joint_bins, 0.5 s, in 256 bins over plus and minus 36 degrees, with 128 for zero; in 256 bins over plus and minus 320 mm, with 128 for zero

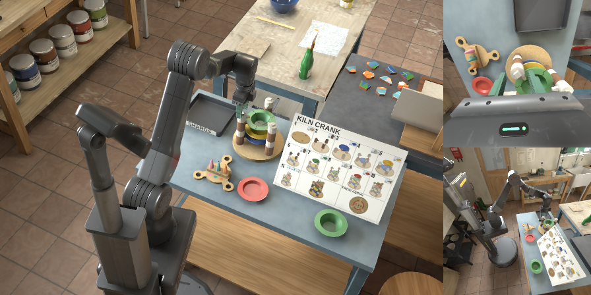R joints 14 46 70 0 63 -90, 604 -202 203, 0 0 -100, 97 -23 0, 48. Torso joints 520. Base. Camera -767 -372 1531, 65 12 -75, 21 -98 3

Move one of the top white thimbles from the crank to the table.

128 135 132 128 117 128 110 128 128 128 128
